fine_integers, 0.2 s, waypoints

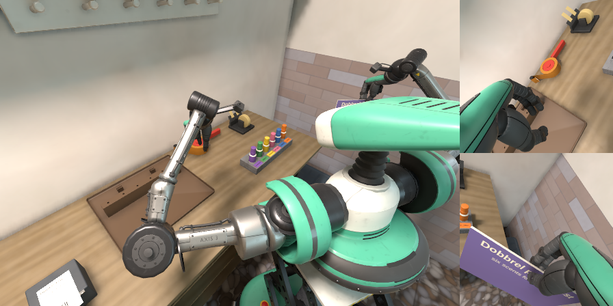R 406 -377 342, 1 -1 -100, 96 -29 1, 0, tips 15 39 124, 23 52 126, 5 53 125, -10 43 56, -22 42 51. L 400 325 293, 0 1 -100, -100 0 0, 25, tips 15 -27 124, 24 -67 126, 6 -67 125, -10 -40 66, -21 -39 59. Base. Camera -159 440 717, 72 -27 -63, -34 -94 2
40557,-37686,34183,25179,18603,27,0,1482,3921,12406,2333,5200,12562,480,5250,12525,-1007,4310,5594,-2185,4155,5080,40040,32510,29292,-22137,22224,104,2481,1460,-2698,12380,2367,-6694,12572,617,-6666,12478,-1000,-4046,6596,-2138,-3922,5919,0,0,0

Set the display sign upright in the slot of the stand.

43165,-33600,34051,24279,19631,66,0,1787,5974,11557,2045,3980,12045,493,4279,12024,-1037,4250,5620,-2146,4156,5079,40109,32554,29248,-22145,22229,104,2478,1477,-2679,12381,2365,-6697,12570,614,-6670,12475,-1002,-4044,6598,-2113,-3933,5923,-4,14,-1
